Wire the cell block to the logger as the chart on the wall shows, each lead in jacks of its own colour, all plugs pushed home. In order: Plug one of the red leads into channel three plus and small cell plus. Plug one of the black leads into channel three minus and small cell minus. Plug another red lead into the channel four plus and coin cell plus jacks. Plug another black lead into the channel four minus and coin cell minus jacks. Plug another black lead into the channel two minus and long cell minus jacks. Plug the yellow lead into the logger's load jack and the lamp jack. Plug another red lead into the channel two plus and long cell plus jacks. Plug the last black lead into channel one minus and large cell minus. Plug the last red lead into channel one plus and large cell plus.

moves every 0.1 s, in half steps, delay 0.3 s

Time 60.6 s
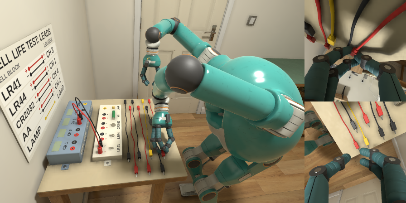C534 R505602447503599487404506527017t500482645i512517647m488516646e535543522 L521629358510565425586532540000t500506643i512487647m488504643e521543345

R502512492526500505500 L500468504520494507500t500482490i500521491m500511494
R503518486539498507500 L500474504532492511500t500487493i500516493m500506496
R505524485546498507500 L499482505541492515500t500490496i500514495m500505498
R506526483547498509500e433472403 L499486505546492515500m500505497
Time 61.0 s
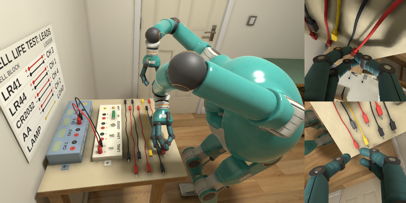C534 R505603447502599490404505527017t500482645i512517647m488516646e533543521 L521625359510568428585532542000t500506643i512487647m488504643e523539342

R506526483548498511500e437474391 L500488504547490516500t500488494i500515494m500507496
R506526483550500510500e440484380 L500488504547490516500t500489494i500514494m500506496
R507526484549500508500e448496377 L500488504546492515500t500488494
R505530485549498508500e456506375 L500488504546490515500
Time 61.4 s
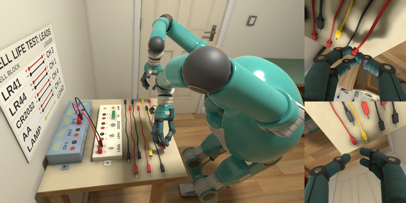C534 R506608445496597523404490525018t500482645i512517647m488516646e519537504 L521621361506587451579526555000t500507644i512487647m488502644e529532326

R505530485546498507500e470504371 L500490504546490515500
R505524485539498507500e485498385 L500490504544492516500
R504518491529498506500e494504413 L500492504539492514500
R502510496516500504500 L499496503527494510500
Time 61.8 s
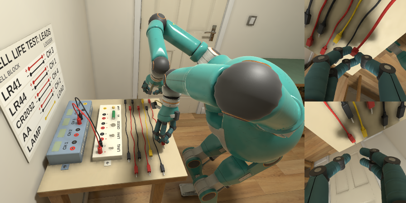C534 R507613442490581557405475518018t500482645i512517647m488516646e508536477 L521618363497599485572513568000t500507644i512487647m488502644e540532304

L499498503514498503500
hold
hold
hold
